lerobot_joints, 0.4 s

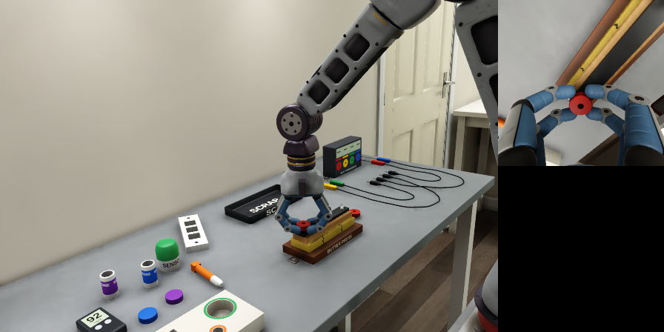R joints -14 15 123 0 43 155, 716 105 61, 0 0 -100, -78 -63 0, 12, tips 19 -14 130, 18 13 131, -18 14 131, -18 -14 131. Torso joints 362. Base. Camera 189 740 483, 70 -64 -30, -69 -72 -7
{"j1.pos": -14.0, "j2.pos": 14.8, "j3.pos": 122.6, "j4.pos": 0.3, "j5.pos": 42.8, "j6.pos": 154.7, "grip.pos": 9, "thumb_x.pos": 18.7, "thumb_y.pos": -14.4, "thumb_z.pos": 130.3, "index_x.pos": 18.4, "index_y.pos": 13.3, "index_z.pos": 130.6, "middle_x.pos": -18.4, "middle_y.pos": 13.8, "middle_z.pos": 131.2, "ring_x.pos": -18.4, "ring_y.pos": -13.7, "ring_z.pos": 130.7, "t1.pos": 361.8, "forward.pos": 0.0, "left.pos": 0.0, "turn_left.pos": 0.0}

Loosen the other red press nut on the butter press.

{"j1.pos": -14.2, "j2.pos": 14.8, "j3.pos": 122.5, "j4.pos": -0.3, "j5.pos": 43.0, "j6.pos": 144.6, "grip.pos": 0, "thumb_x.pos": 18.8, "thumb_y.pos": -6.9, "thumb_z.pos": 125.0, "index_x.pos": 18.4, "index_y.pos": -1.2, "index_z.pos": 122.1, "middle_x.pos": -18.4, "middle_y.pos": -1.1, "middle_z.pos": 122.1, "ring_x.pos": -18.4, "ring_y.pos": 0.6, "ring_z.pos": 122.2, "t1.pos": 361.8, "forward.pos": 0.0, "left.pos": -0.1, "turn_left.pos": 0.0}
